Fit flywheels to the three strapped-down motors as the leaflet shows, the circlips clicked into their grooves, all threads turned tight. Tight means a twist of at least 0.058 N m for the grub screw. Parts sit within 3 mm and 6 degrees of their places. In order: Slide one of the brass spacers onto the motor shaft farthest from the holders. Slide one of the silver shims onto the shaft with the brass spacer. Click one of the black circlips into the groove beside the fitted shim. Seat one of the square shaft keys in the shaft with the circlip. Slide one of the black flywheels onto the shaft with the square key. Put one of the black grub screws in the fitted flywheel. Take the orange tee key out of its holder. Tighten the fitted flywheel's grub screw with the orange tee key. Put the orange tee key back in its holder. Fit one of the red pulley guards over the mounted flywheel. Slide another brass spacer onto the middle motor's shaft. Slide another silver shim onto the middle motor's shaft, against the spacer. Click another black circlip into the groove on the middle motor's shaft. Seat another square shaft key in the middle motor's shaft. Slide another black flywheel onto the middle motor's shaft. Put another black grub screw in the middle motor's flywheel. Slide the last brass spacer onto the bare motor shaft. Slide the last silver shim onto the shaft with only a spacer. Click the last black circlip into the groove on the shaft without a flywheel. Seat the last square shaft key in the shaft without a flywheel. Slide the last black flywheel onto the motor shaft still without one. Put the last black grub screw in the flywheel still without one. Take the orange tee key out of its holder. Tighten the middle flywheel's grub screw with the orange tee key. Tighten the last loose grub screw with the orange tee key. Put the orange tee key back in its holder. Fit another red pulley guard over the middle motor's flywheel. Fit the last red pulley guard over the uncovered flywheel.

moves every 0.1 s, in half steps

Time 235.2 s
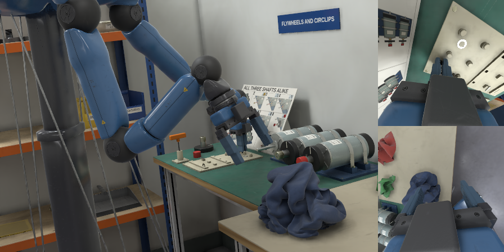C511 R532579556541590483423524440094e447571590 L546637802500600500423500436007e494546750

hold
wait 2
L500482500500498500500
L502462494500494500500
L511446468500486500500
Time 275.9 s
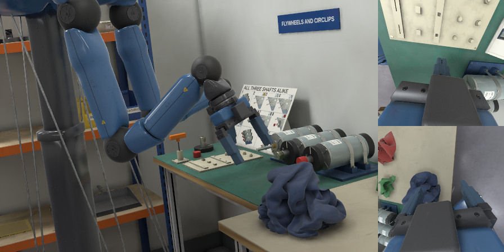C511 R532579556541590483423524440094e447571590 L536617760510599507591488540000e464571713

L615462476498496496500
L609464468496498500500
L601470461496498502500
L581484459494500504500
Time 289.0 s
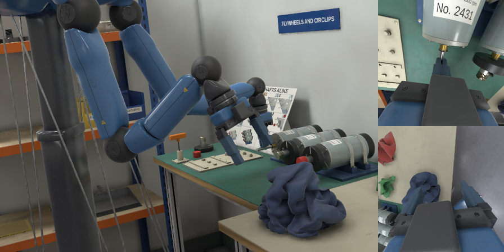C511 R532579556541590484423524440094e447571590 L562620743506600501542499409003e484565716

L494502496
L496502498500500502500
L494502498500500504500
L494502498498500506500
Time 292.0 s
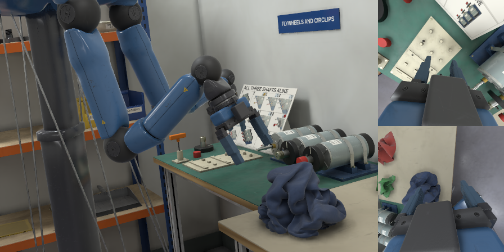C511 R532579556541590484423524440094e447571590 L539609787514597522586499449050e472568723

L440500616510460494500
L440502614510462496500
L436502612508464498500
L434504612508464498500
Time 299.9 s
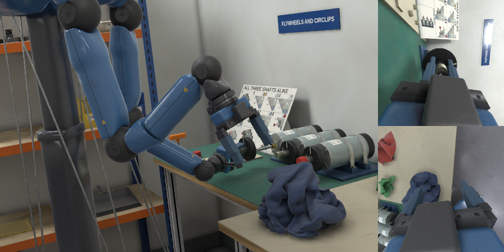C511 R532579556541590483423524440094e447571590 L540620738569490572511404476029e441573705

L522506497514506510500
L518500505506502502500
L512496506
L506492504
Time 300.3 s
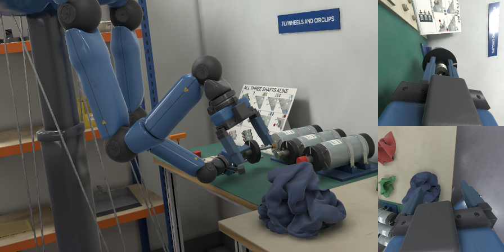C511 R532579556540590483423524440094e447571590 L545621738572490569516406470029e444573704

L502492502
L500492500502500496500
hold
L498494500502500496500
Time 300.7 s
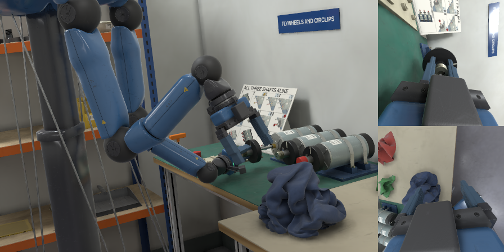C511 R532579556541590483423524440094e447571590 L545621738571489569516406469029e445573704

hold
hold
hold
L500492498502500496500
hold
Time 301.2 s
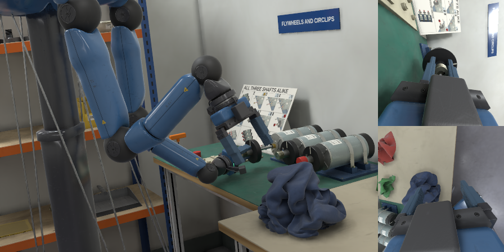C511 R532579556541590483423524440094e447571590 L546621738571489569515406469029e445573704

hold
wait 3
L496490498
hold
hold
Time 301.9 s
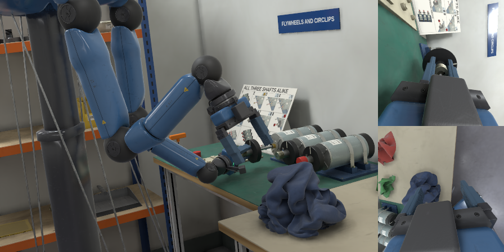C511 R532579556541590483423524440094e447571590 L545621738571489569515406469029e445573704

L498492500
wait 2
L504492502
L510492504500502496500
L514492504
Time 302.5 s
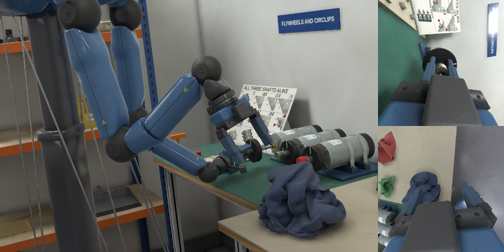C511 R532579556541590483423524440094e447571590 L547621739572489569514406469029e446573704

L512492504500500498500
L508492504
L506492504
hold
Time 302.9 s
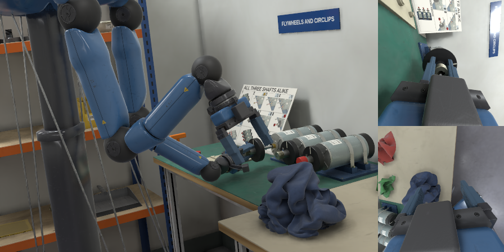C511 R532579556540590483423524440094e447571590 L549621739572490569515406470029e447573704

L500492500
hold
hold
L504492502
L508492504
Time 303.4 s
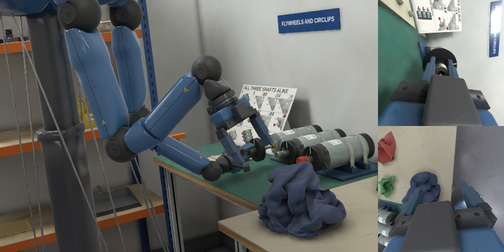C511 R532579556541590483423524440094e447571590 L550621740572490569515406470029e448573704

L512492506
L512492506
L510492506
L506492504
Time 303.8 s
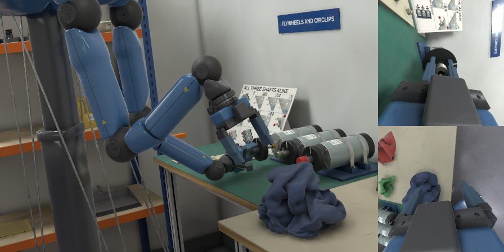C511 R532579556540590483423524440094e447571590 L553621741572490569515406470029e451573703

L502492502
L500492500
hold
hold
L512492506
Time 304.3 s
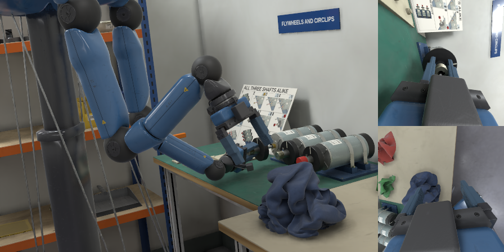C511 R532579556541590483423524440094e447571590 L553621741572489569515406470029e451573703

L524492511
L528492513
L531492515
L528492513
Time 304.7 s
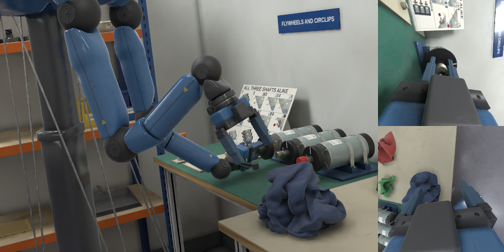C511 R532579556541590483423524440094e447571590 L559621744573489568514406470029e457573704

L524492511
L518492507
L512492506
hold
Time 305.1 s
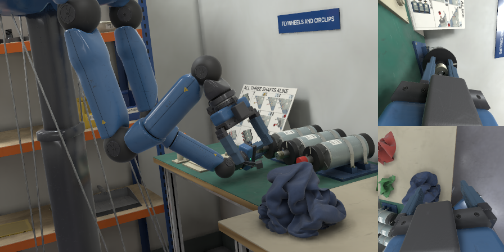C511 R532579556541590483423524440094e447571590 L562621746572489568514406470029e461572704

L506492502
hold
hold
L502492500
L498496498500498500521
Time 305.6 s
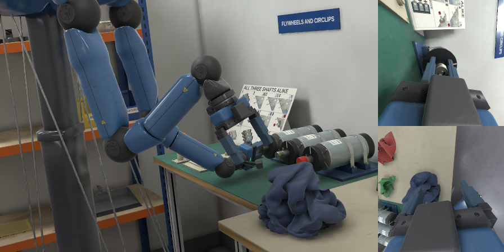C511 R532579556541590483423524440094e447571590 L562621746572489568514406470029e461572704

hold
hold
hold
hold
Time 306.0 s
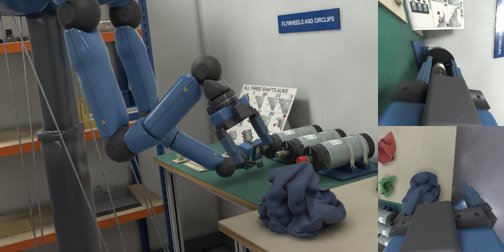C511 R532579556541590483423524440094e447571590 L563620745572489568514406470050e461572704

hold
hold
hold
hold
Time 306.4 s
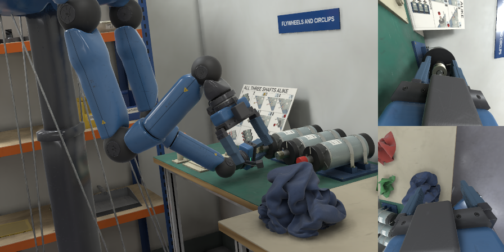C511 R532579556541590483423524440094e447571590 L562620746572489569515406470050e461572704

hold
hold
hold
L500502502
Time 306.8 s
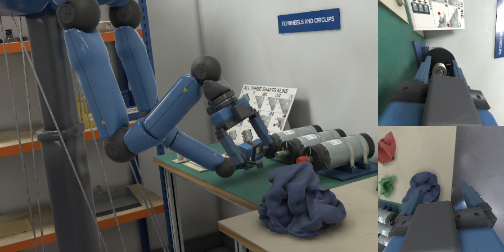C511 R532579556541590484423524440094e447571590 L562620745572489569515406470050e461572704

L500504502
hold
hold
hold
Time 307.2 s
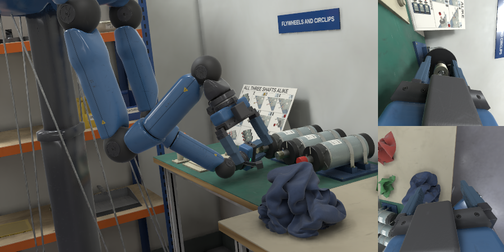C511 R532579556541590483423524440094e447571590 L562621746572489569515406470050e462572704

L482496495
L462496489
L452498488496500496500
L450496494488496488500
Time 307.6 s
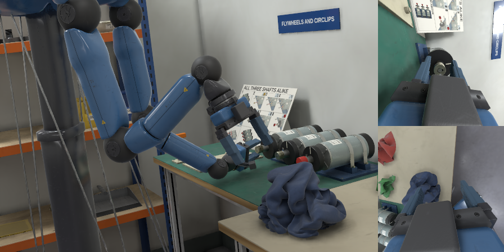C511 R532579556541590483423524440094e447571590 L554620744571490569513405473050e454573703

L450496516471486477500
L455496540455478463469
L466496553446470452500
L474498557444464448500
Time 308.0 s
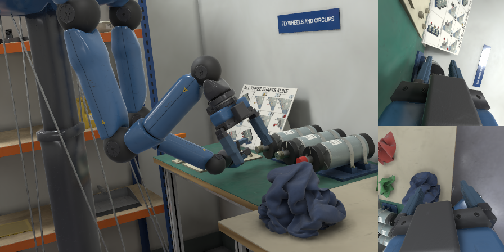C511 R532579556541590483423524440094e447571590 L545620753555498584484402508037e448573703

L482500555446462446500
L484500553448460444500
L484500549450460444500
L485502545452458444500
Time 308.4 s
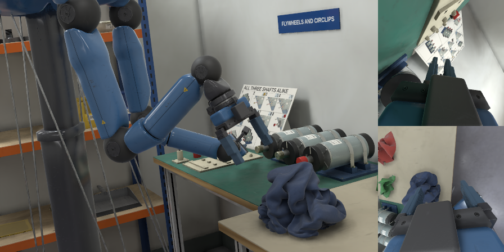C511 R532579556541590483423524440094e447571590 L541620764530515594439427531019e453573704

L485504541456456443500
L487502540458456441500
L487504538460454441500
L489504536460452441500
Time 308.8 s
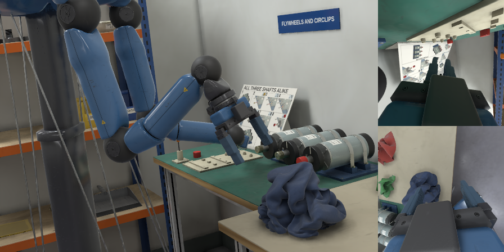C511 R532579556541590483423524440094e447571590 L538621773509538592406473520019e458573705

L489504534462450443500
L489502534464448443500
L491502534464448445500
L493504534464446445500
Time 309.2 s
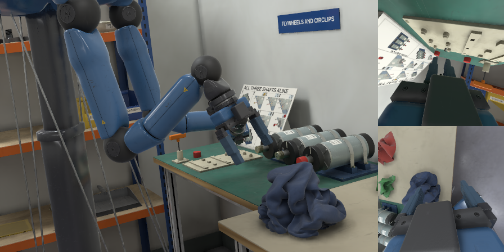C511 R532579556541590484423524440094e447571590 L536622781496562579403517482019e464572708

L493504534466442447500
L493504534466442449500
L493504534466440451500
L495502536464438453500
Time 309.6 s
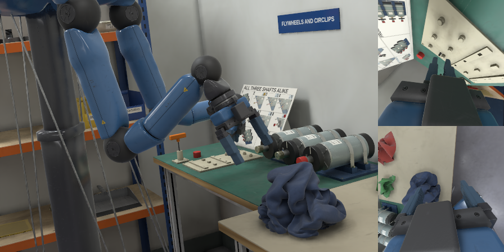C511 R532579556541590484423524440094e447571590 L535623788493582556435539435019e469570714

L497502538464438455500
L495504540463436459500
L495506544461436463500
L496508546459438469500
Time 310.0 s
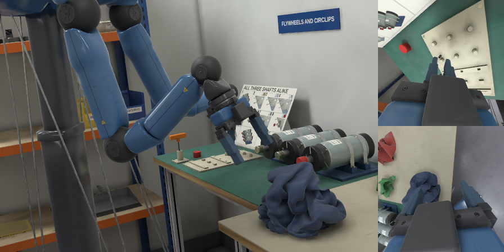C511 R532579556541590484423524440094e447571590 L534624798500596527487527405019e475566726

L495516536459446481500
L497522526462458491500
L496522512472474499500
L498518502482486503500
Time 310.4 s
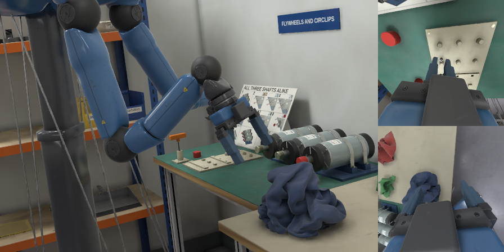C511 R532579556541590483423524440094e447571590 L533629803501600502516502401019e481559740

L500514498490494502500
L500512498
L500508498
L500506500
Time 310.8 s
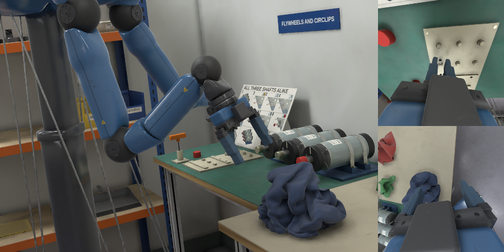C511 R532579556541590483423524440094e447571590 L534632802500600500518500402019e483557743

hold
hold
hold
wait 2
L500512498
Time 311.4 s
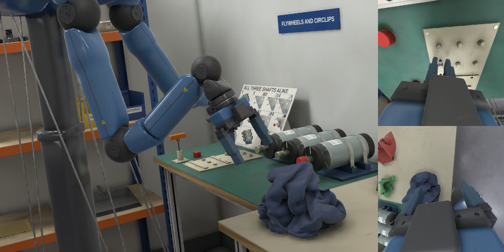C511 R532579556541590483423524440094e447571590 L534632802500600500518500402019e483557743

L500524498
L500522500502500500500
L500514500
hold
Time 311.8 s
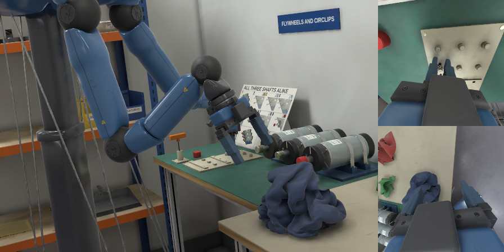C511 R532579556541590483423524440094e447571590 L534637802500600500518500402019e483556744

hold
L500498502500500500481
hold
hold
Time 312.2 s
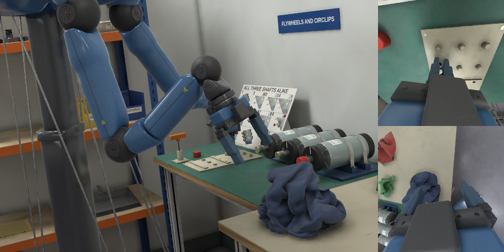C511 R532579556541590483423524440094e447571590 L534637802500600500518500402008e484556744

hold
hold
hold
hold
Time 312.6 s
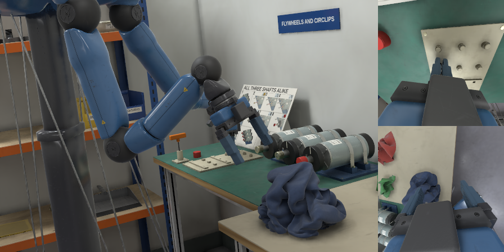C511 R532579556541590483423524440094e447571590 L534637802500600500518500402007e484556744

hold
L500482500502504498500
L506464498506510494500
L526448485512532492500
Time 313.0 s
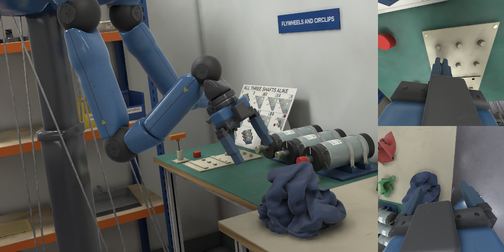C511 R532579556541590483423524440094e447571590 L535631802503600504511503401006e482558742

L545438470516558489500
L554442454514576496500
L554452442510584502500
L550460436506588506500
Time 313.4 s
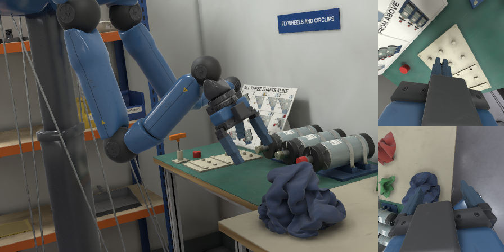C511 R532579556541590483423524440094e447571590 L546619791510599509454513412006e481562733

L544466436504588508500
L538468437504588508500
L532468435504588506500
L528470431504588506500
